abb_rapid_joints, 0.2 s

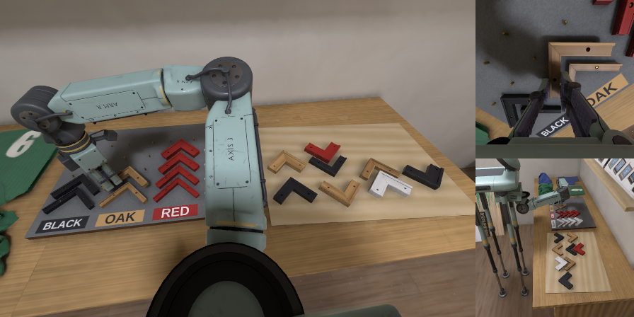R joints 12 108 -91 105 -73 85 138, 592 321 60, -1 0 -100, -73 -69 0, 18. Torso joints 621. Base. Head -8 50. Camera 232 -11 526, 64 -9 -77, -14 -99 0
MoveAbsJ [12.4,107.7,-90.8,104.8,-72.7,84.7,137.9], vmax, fine, tool0;
g_MoveTo 18.4;
Set_torso [620.6];
Set_base [0.0,0.0,0.0];
Set_head [-8.1,49.9];

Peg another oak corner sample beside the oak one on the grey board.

MoveAbsJ [12.6,107.6,-90.9,105.0,-72.9,84.6,137.5], vmax, fine, tool0;
g_MoveTo 10.6;
Set_base [0.0,-0.1,0.0];
Set_head [-8.0,49.9];
